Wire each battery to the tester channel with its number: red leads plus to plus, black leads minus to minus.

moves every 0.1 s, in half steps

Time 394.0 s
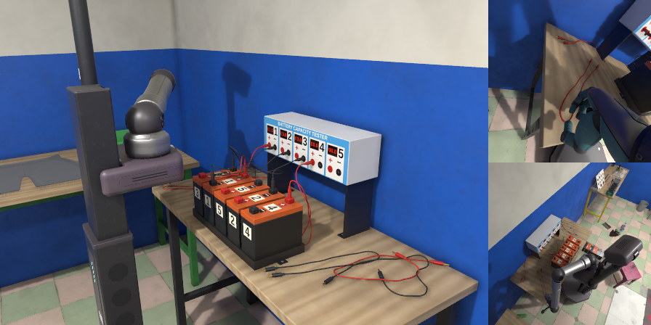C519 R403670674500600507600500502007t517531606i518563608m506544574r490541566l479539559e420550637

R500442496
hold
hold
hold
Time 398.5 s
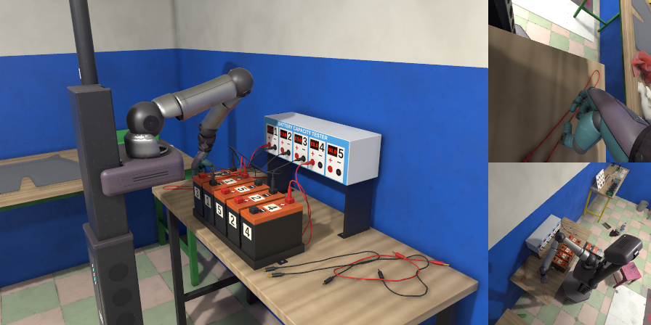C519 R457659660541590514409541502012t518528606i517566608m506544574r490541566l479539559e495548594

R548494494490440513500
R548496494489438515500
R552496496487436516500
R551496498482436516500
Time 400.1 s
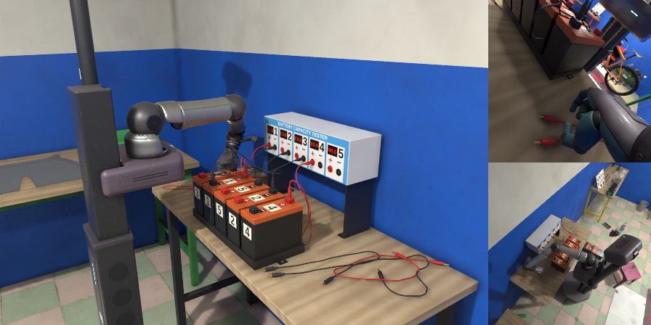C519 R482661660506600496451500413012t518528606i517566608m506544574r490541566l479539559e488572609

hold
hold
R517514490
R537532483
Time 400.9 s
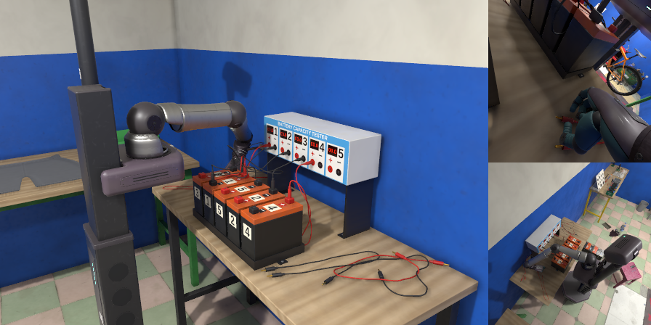C519 R490671657506600496451499413012t518528606i517566608m506544574r490541566l479539559e488579609

R500538496
R482518501
R470508505
R467504506
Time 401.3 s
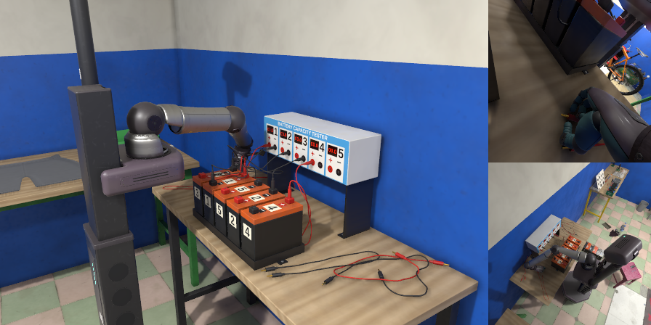C519 R490676657506600496451500413012t518528606i517566608m506544574r490541566l479539559e487582609

R474502504
hold
hold
hold
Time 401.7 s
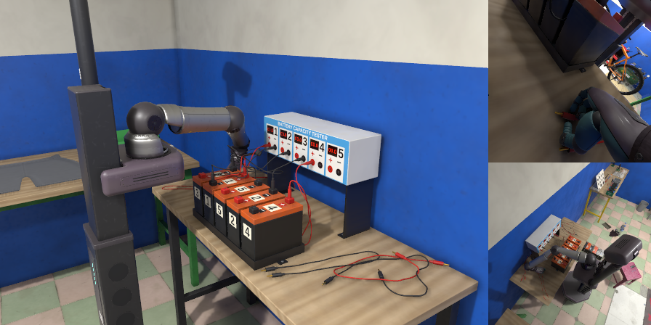C519 R487677658506600496451500413012t518528606i517566608m506544574r490541566l479539559e486582610

hold
hold
hold
Rt500505500i501495500
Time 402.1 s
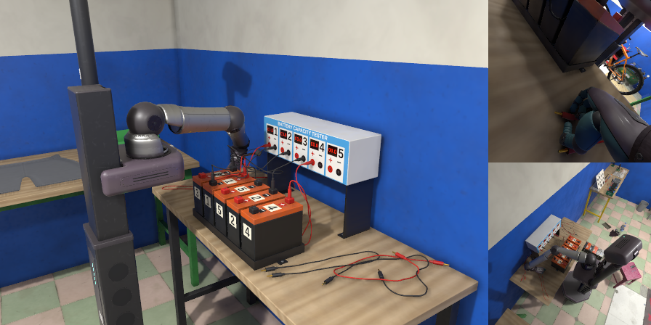C519 R486677658506600496451500413011t518528606i517566608m506544574r490541566l479539559e486582610

hold
hold
Ri500495500
Rt500501500i500495500
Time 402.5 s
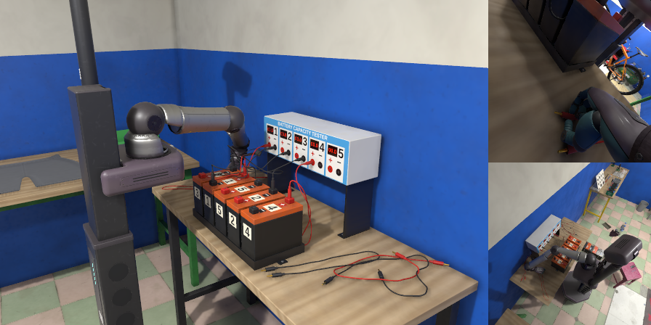C519 R486677658506600496451500413005t518533606i518561608m506544574r490541566l479539559e486582610

R499500497t500502500
Rt500499500i500499500
Rt501510495i502491495m500500498r500500498l500501499
R499502497t503518489i504483488m500500497r500500497l501500497
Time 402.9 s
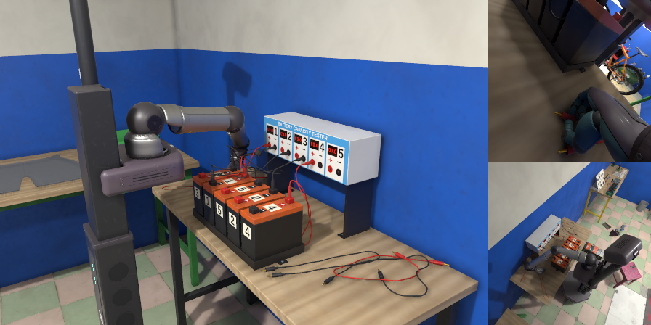C519 R486677658506600496451500413002t518534606i519557607m507544574r490541566l479539559e486582610

Rt503523485i505479485m500500497
Rt503521487m500500497r500500497l501501497
Rt502522487i505479485m500500497r500500497l501500497
Rm500500497l500500498
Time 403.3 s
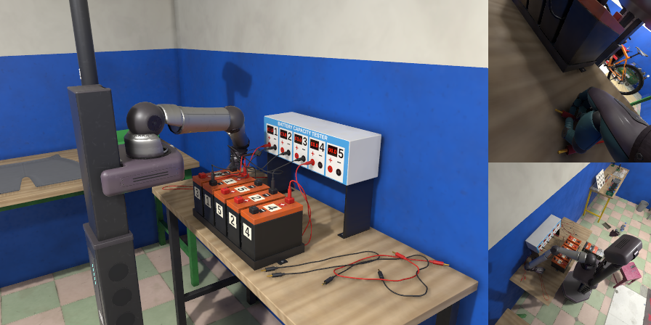C519 R486677658506600496451500413000t518537605i519556607m507544569r490541562l479540555e486583610

Rm500500497r500500497l500500498
R499502497i505478484m500500497l500500498
hold
Rm500500497r500501498l500501498
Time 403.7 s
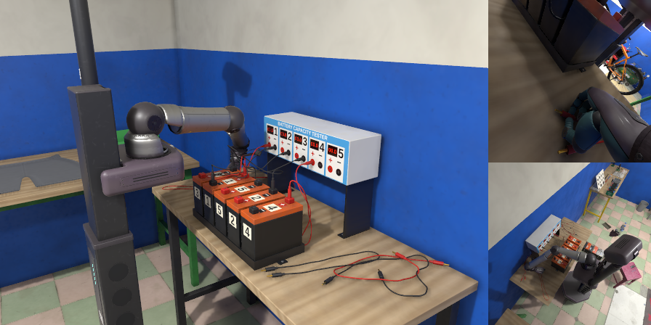C519 R486677658506600496451500413000t518537605i519556607m507544566r490540559l479539553e486583610

hold
hold
R499490497m500501498r499501499l500501499
R499476497
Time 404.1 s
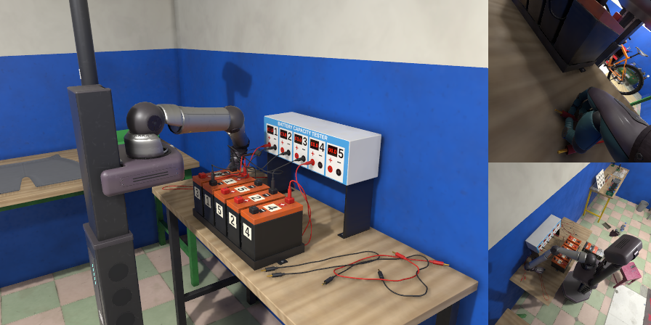C519 R486677658506600496451500413000t518537605i519556607m507544563r490542557l478541551e486582610

R499446497
R498416499503504499500r500501499l500501500
R495388502503520497500
R491374505504538495500
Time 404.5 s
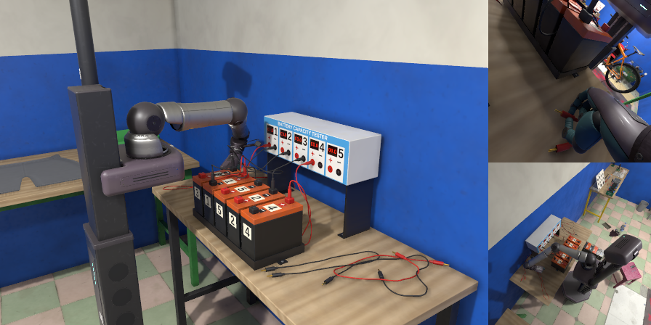C519 R486664659507600497447501415000t518537605i519556607m507545562r490543556l478542551e489575608

R489374506502556494500e532430455
R489380506503566493500e533440453
R490388504503572493500e533444449
R490396504503574493500e529442447
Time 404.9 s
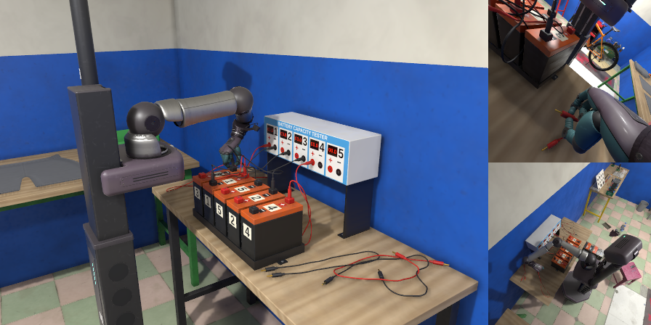C519 R485648660510599496425505434000t518537605i519556607m507545562r490543556l478542551e494564601

R490402502501576492500
R491410501501578492500
R494414498499578491500
R496420494498578490500
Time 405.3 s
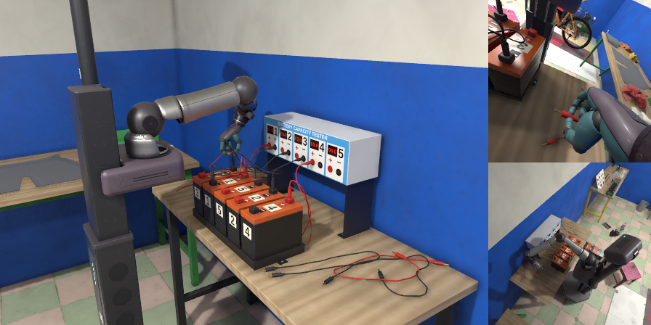C519 R483632660513599492404510475000t518537605i519556607m507545562r490543556l478542551e498554592

R499424493498578490500
R499428491498578490500
R502432490497580492500e505438437
R503436488494580493500e500438437
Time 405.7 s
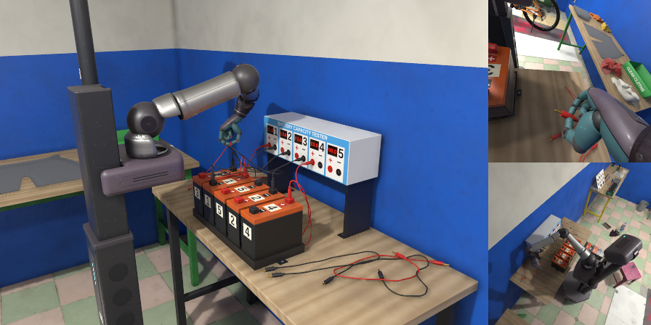C519 R483621659513598485403515516000t518537605i519556607m507545562r490543556l478542551e499543583

R506440485494580493500e495438439
R507444483493580495500
R510446481493580495500
R511448479493580497500
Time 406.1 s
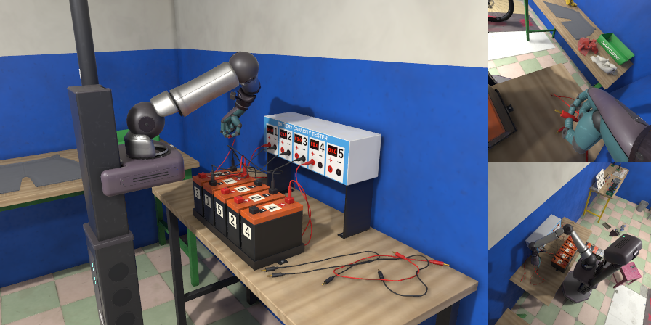C519 R485612657508597476419520555000t518537605i519556607m507545562r490543556l478542551e498533574

R515452476494580498500
R515454474494580498500
R516458472496580500500
R517460470496582500500
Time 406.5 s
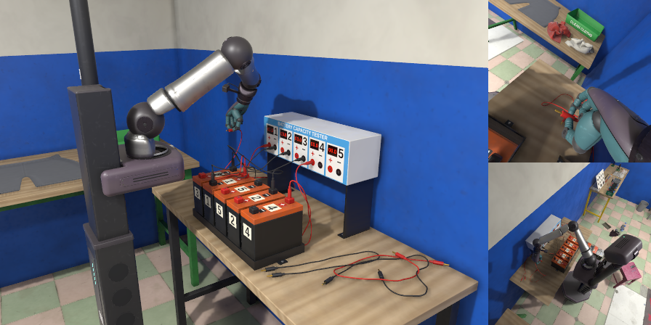C519 R487605653497596472449523583000t518537605i519556607m507545562r490543556l478542551e494521565

R518464468497582501500
R521466465497582501500e449432452
R522468464497580501500
R523470462499580502500
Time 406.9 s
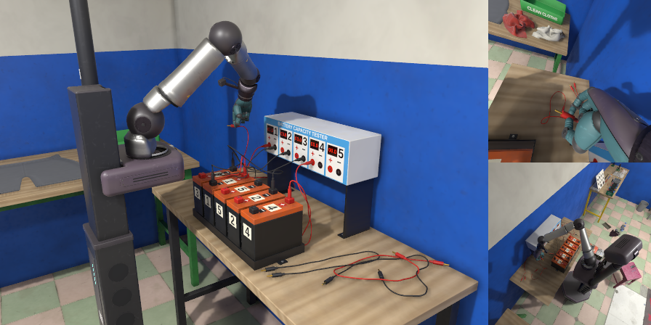C519 R490600648485595474489524596000t518537605i519556607m507545562r490543556l478542551e486510557

R524474458499582502500i505478482
R524476458501582503500
R525480456502582501500
R526482454502580501500
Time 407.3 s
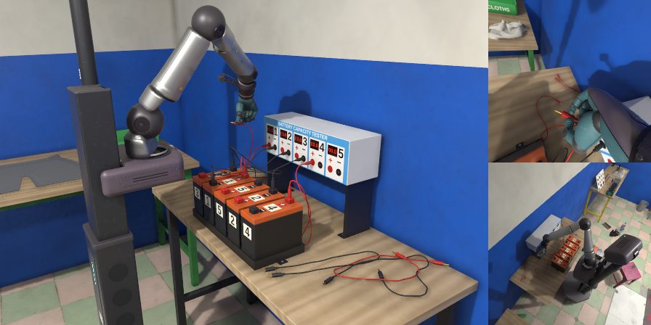C519 R493597642474595484531524592000t518537605i519556607m507545562r490543556l478542551e474500552

R525484452503580499500
R525486450503580499500
R526488448503580497500
R525490450503578497500
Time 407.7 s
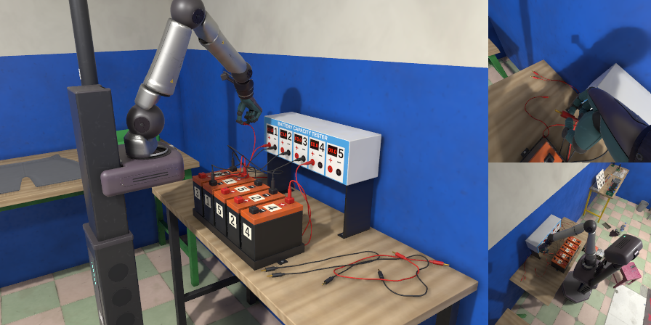C519 R497595637471595495563523575000t518537605i519556607m507545562r490543556l478542551e460491552

R525494450502576494500
R525496452502574494500
R525498452503570493500
R522498453503568493500
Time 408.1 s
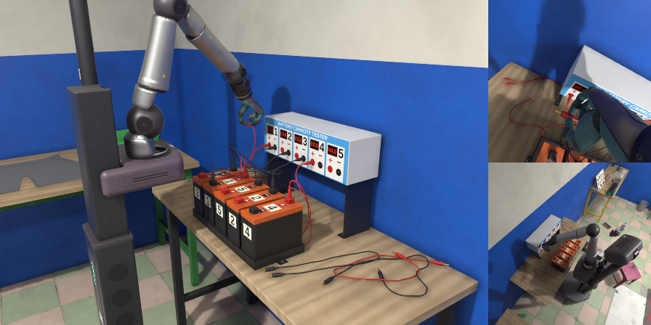C519 R502595629475596509589520540000t518537605i519556607m507545562r490543556l478542551e447486556

R521500455501564492500
R521502457499562491500
R521504457499560493500
R521506457499560493500
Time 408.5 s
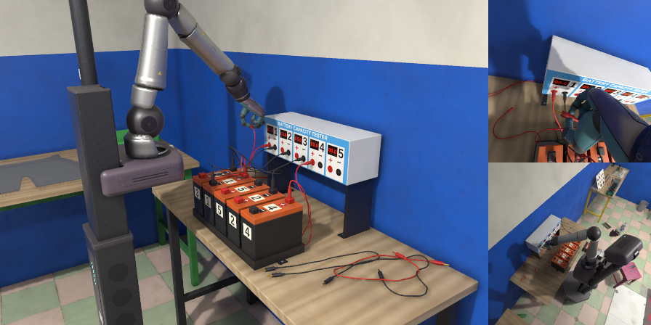C519 R505595624482597516598516513000t518537605i519556607m507545562r490543556l478542551e440484560

R522508457499560491500
R523510456498562490500
R524514454496564490500
R525518450494568489500e516506529
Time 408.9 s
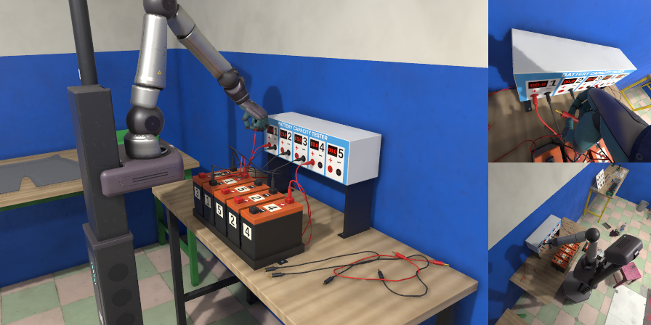C519 R509598616493598519596511476000t518537605i519556607m507545562r490543556l478542551e438485564

R529520447492570488500
R532524444490574487500
R534530440488576488500t502521487
R536534441485578489500
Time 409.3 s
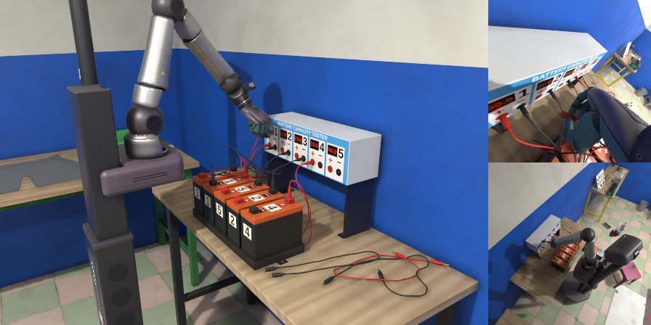C519 R514601609504599515583505445000t518537605i519556607m507545562r490543556l478542551e443487570

R537542438482578490500
R540548437480574491500
R544562432478558491500
R547570431475538492500
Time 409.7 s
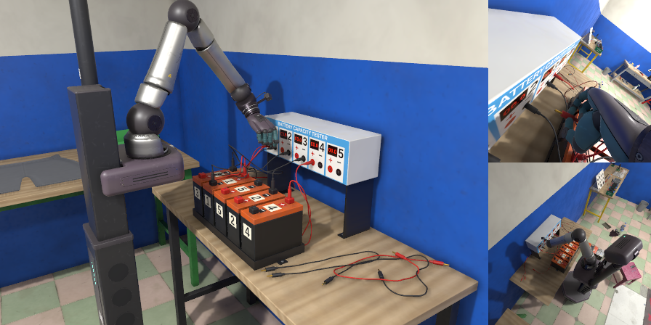C519 R522610598513599500553493416000t518537605i519556607m507545562r490543556l478542551e453493581

R544572438478520495500
R535562452484510497500
R523544471490504498500
R513526484
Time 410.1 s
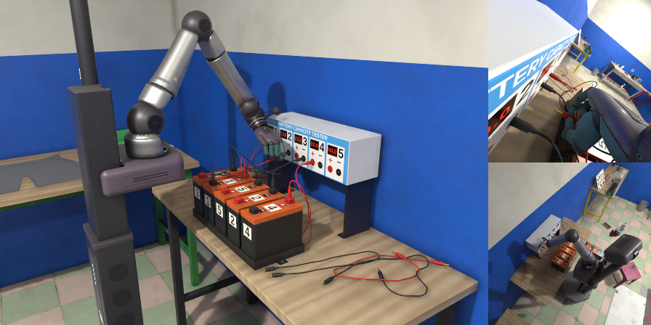C519 R527619591515598491547485413000t518537605i519556607m507545562r490543556l478542551e461501589

hold
hold
hold
R501498498
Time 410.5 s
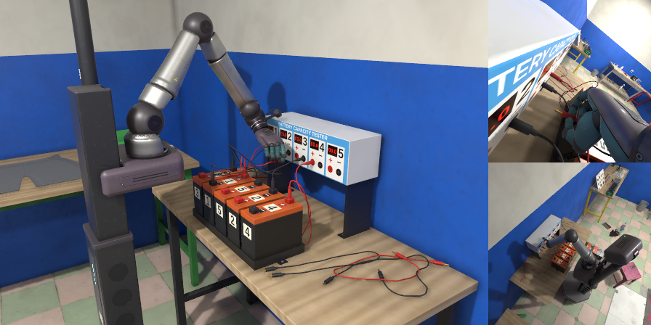C519 R528620590515598490547484413000t518537605i519556607m507545562r490543556l478542551e462502590

hold
hold
hold
R503498499
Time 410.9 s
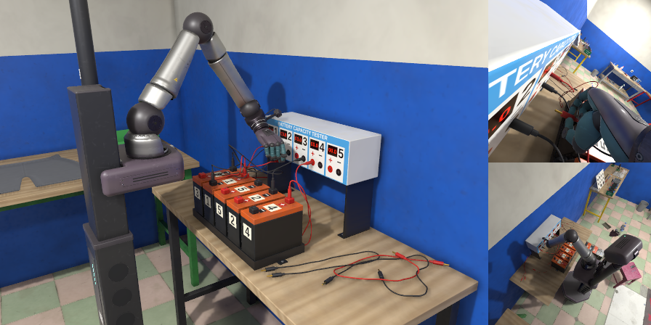C519 R528620591515598490547484413000t518537605i519556607m507545562r490543556l478542551e462502590

R516496509506504502500
R533494520509508504500
R548494529513510505500
R553498533513512505500t503521488i506478481e539520490
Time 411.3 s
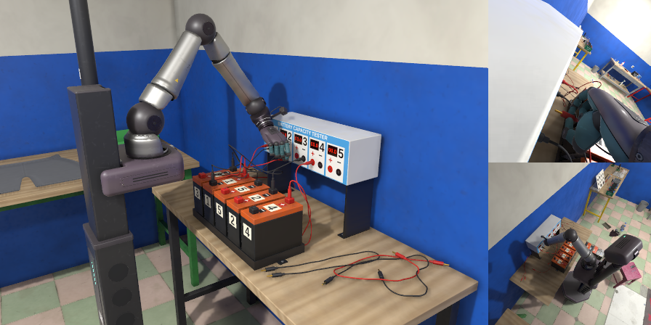C519 R532619593513599493545487411000t518537605i519556607m507545562r490543556l478542551e464503590

R545498528511508505500
R533498518
R519498510
hold
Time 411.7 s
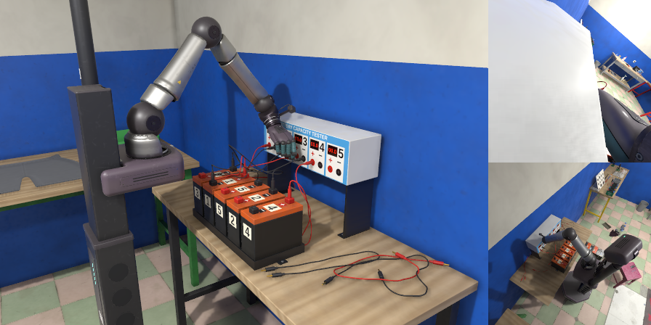C519 R539620598511599497542492410000t518537605i519556607m507545562r490543556l478542551e469506589

hold
hold
R501500498
hold
hold
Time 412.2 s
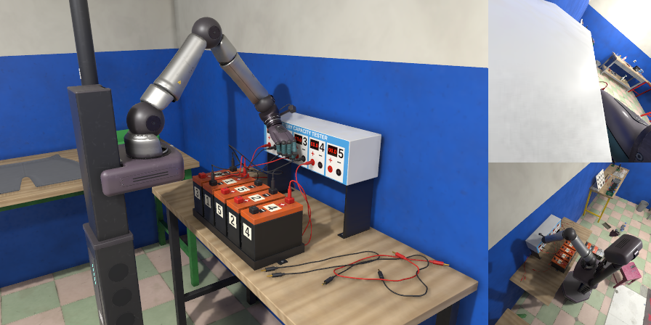C519 R539619598511599497542493409000t518537605i519556607m507545562r490543556l478542551e469506589

hold
R506500502500502500500
R512500507500506500500
R521498513500510500500
R527498518502512501500
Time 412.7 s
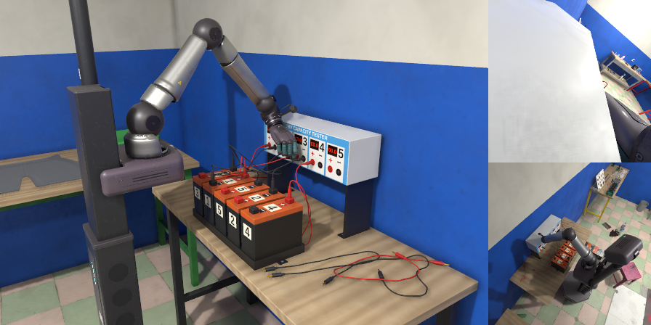C519 R540620599511599496539492408000t518537605i519556607m507545562r490543556l478542551e470507590

R530498517502512501500
R528498516502510501500
hold
Rt506521486i505478484
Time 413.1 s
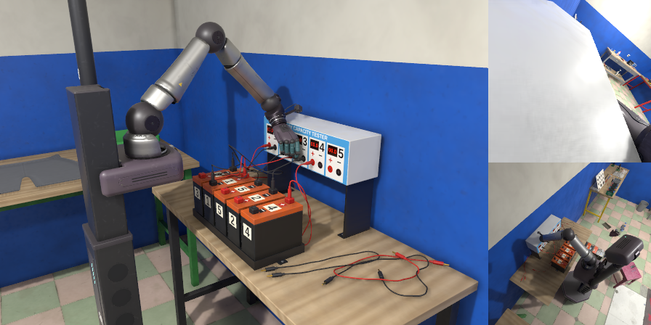C519 R543620600510599496534493406000t514537605i519556607m507545562r490543556l478542551e473510591

R515498511
hold
R513498510
hold
R511498509t505516490i504482488
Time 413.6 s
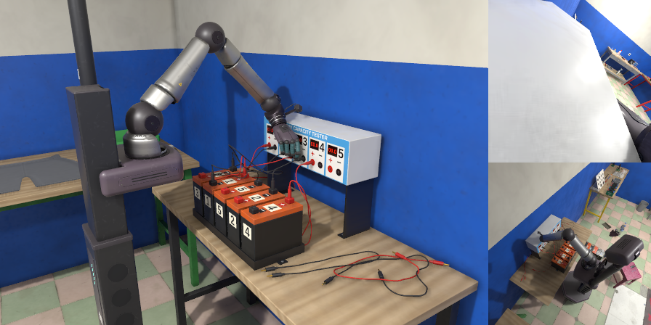C519 R543620600512599497534493406000t514538605i519557608m507545562r490543556l478542551e472510591

R506498502499500502500t502506497i501493497
R499498497t500499500i500501500
R497492497t500497500i500503500
R495486496499502502500t500496501i500503499
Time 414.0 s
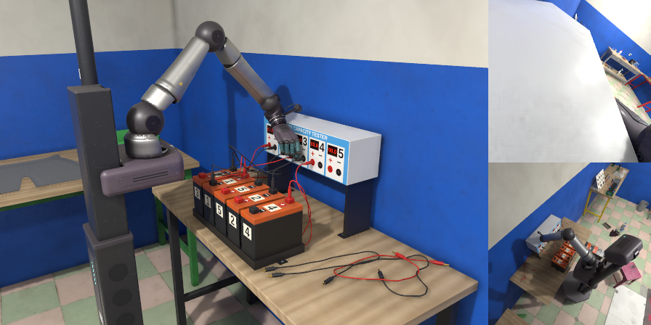C519 R543619600512599497534493406002t513535605i518559608m507545562r490543556l478542551e472509591

R491472496
R487458495t501498500i500501500
R483454493t501499499
R482460492i500502500m500500501r500500501l500500501
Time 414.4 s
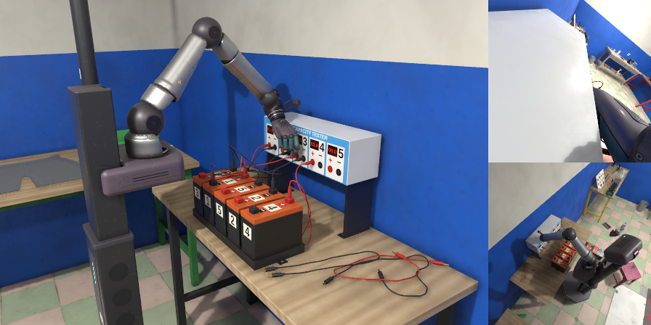C519 R541615600512599497534493406005t514533605i518561608m507545562r490543556l478542551e469506589

R486472492t502500501m500499506r500499502l501498503
R492484494m500500507r500498506l501497504
Rt502500501m500500506r500499504l500499504
Rt502499500m500500506l500499502
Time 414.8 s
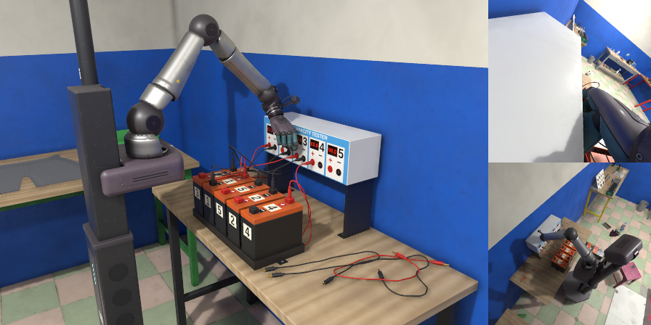C519 R540611599511599497534493406006t516532606i518562607m507544569r490541561l478540555e467504588

Rr500500502l500500502
Rm499499504
R498498499t500496500i499503500r500500502l501500502
R491490507m500500501r500500502
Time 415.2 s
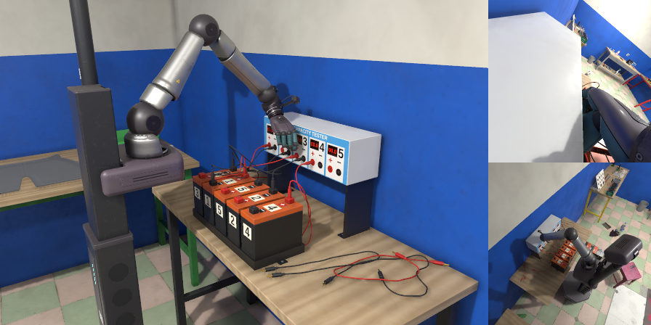C519 R540611599511599497533493406009t517530606i518564607m506543574r490541563l478539557e467504588

R479480519r500500502l500500502
R457472540501500503500r500500502l500500502
R435468562500500506500e474486506
R414470585501500509500r500499501e470490514
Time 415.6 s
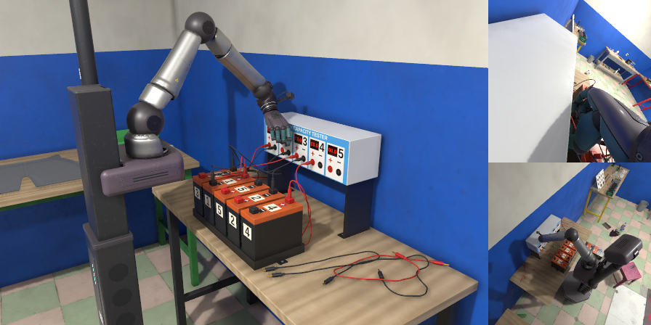C519 R535608604510599497534494406012t517528606i517565608m507544574r490541565l478539559e464502588

R400472603500498511500e471494522
R393480615499496513500e471502533
R389490623499494513500e476510542
R390504627500490515500
